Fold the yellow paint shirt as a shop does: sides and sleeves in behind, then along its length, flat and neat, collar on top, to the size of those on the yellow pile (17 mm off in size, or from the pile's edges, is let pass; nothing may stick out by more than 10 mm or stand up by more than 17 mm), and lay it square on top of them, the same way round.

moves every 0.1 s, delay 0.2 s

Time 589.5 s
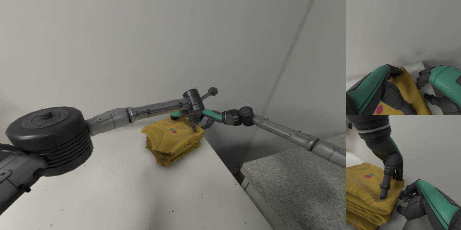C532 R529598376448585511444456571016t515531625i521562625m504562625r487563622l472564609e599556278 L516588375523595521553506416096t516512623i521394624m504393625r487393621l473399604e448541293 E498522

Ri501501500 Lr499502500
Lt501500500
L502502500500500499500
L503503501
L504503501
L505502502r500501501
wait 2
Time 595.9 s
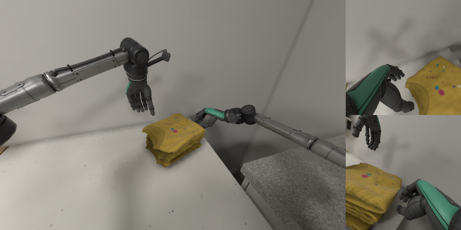C532 R532597378447584511445456571015t515531625i521562626m504562625r487563622l472564609e598557279 L476564361522597486548476416073t515497625i521409626m504409626r488408621l472407608e416530287 E498522

L502500490508504505500
L502499491507503504500
L502499492505502503500
L502499495503502502500
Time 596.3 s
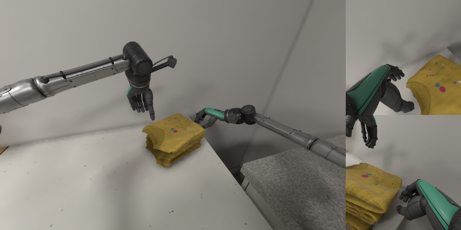C532 R532597378447584511445456571015t515531625i521562626m504562625r487563622l472564609e598557279 L476564357513599498545492411073t515497625i521409626m504409626r488408621l472407608e412529285 E498522

hold
hold
hold
R499500500499499501500
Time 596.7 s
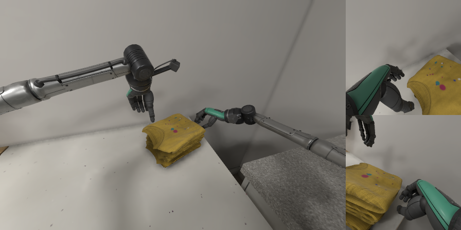C532 R532597378447584511445456571015t515531625i521562626m504562625r487563622l472564609e598557279 L477563355511599500544495410073t515497625i521409626m504409626r488408621l472407608e412529285 E498522

R497502501498498502500
R496503502497498503500
R495503502497498504500
R495502500497498504500
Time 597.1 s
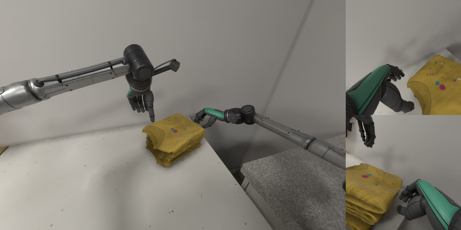C532 R531598379444583508444456571015t515531625i521562626m504562625r487563622l472564609e596558280 L477563355511599500544495410073t515497625i521409626m504409626r488408621l472407608e412529285 E498522

R494502499497497504500
R495502498497498503500
R495502497
R496500496
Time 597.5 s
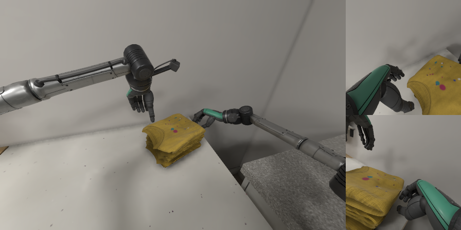C532 R529598378440580503444456571015t515531625i521562626m504562625r487563622l472564609e592560282 L477563355511599500544495410073t515497625i521409626m504409626r488408621l472407608e412529285 E498522

R496499496
R496499497e501505498
R496500497e501505498
R495500496i500500499
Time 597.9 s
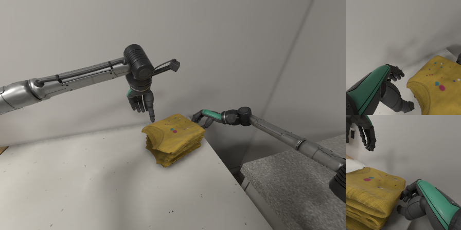C532 R527598377440580502444456571015t515531625i521562626m504562625r487563622l472564609e593560281 L477563355511599500544495410073t515497625i521409626m504409626r488408621l472407608e412529285 E498522

R496499497
R496499496
R497500497t500501500
R497500497i501501500
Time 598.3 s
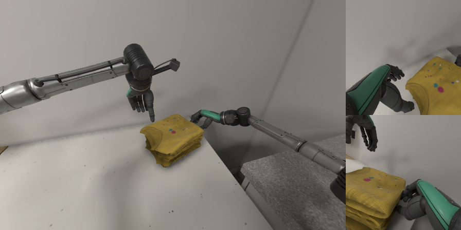C532 R525598376440580502444456571015t515531625i521561625m504562625r487563622l472564609e594561280 L477563355511599500544495410073t515497625i521409626m504409626r488408621l472407608e412529285 E498522

R497500498
R498500498
R499499499
Ri500500501
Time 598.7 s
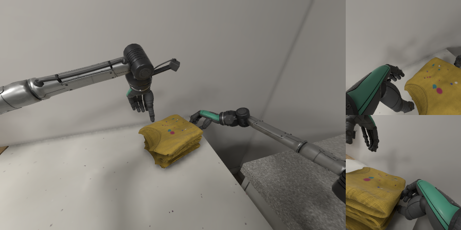C532 R524598375440580502445456571015t515532625i522562625m504562625r487563622l472564609e594561280 L477563355511599500544495410073t515497625i521409626m504409626r488408621l472407608e412529285 E498522

hold
hold
R505499503501500499500m500499500r500499500 L500500502500499500500t500501500i500499500r499501500l500501500
R510497506502501498500i499499500 L501500504t500496500i500502500m500501500r499503500l500502501
R512495507503502498500 L501500505499498500500t500500499i500501500m500502500l500501500
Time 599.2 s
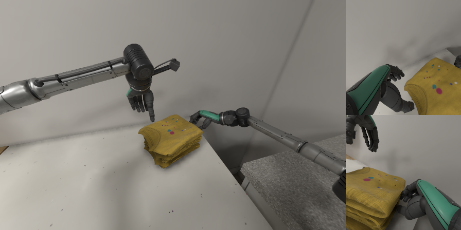C532 R525598375441580503444456571015t515532625i521562626m504562625r487562622l472564609e594561280 L477563356511599500544495410073t515497625i521409626m504409626r488409621l472408608e412529285 E498522

R512492506503502497500 L502500506499498500500t500499500i501500500m500501500r500503500l500503501
R510489504502501497500 L502500506499498500500t500495500i500503500m500503499
R507484501502501498500 L502501507500498500500t500495500i500504500m500504500r500503500l500503501
R506478498502501498500 L502501507500498500500
